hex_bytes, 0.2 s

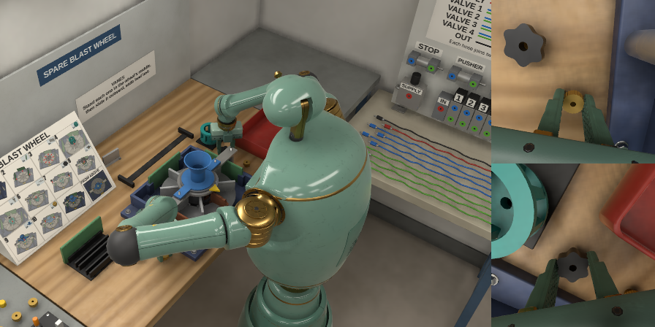R -2 1438 1594, -1 100 0, 98 1 18, 36. L -177 1440 1104, 0 100 0, 76 0 65, 24. Base. Camera 1438, 3 69 73, 100 -5 0

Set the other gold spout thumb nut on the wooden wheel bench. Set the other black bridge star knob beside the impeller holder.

806803822800800800C2F800800800800800800FFF800800800
